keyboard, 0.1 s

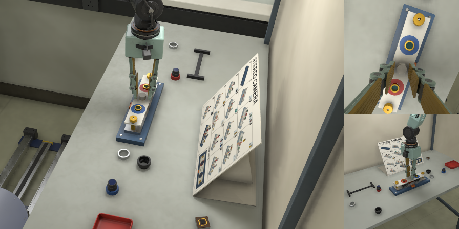R -30 952 1169, 0 100 0, -100 0 1, 35. Base. Camera 1851, 5 67 74, 100 -8 0

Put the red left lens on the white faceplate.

> d5 r11 w8 q2 z19
